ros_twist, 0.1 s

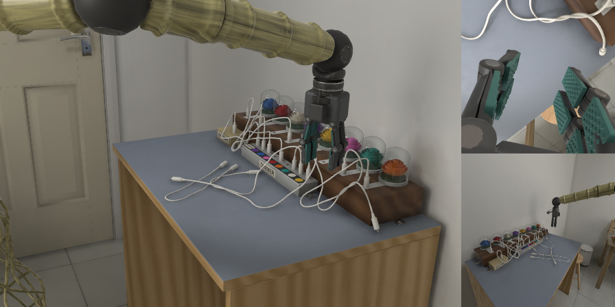R 915 -365 163, 0 1 -100, 66 -75 -1, 51. Base. Camera 459 -1414 591, 22 91 -35, 97 -23 1

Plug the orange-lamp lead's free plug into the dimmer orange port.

twist: {linear: {x: 0.150, y: -0.170, z: -0.101}, angular: {x: -0.21, y: 0.14, z: 0.76}}
gripper: {position: 0.051}
cmd_vel: {linear: {x: 0.000, y: 0.000}, angular: {z: 0.00}}
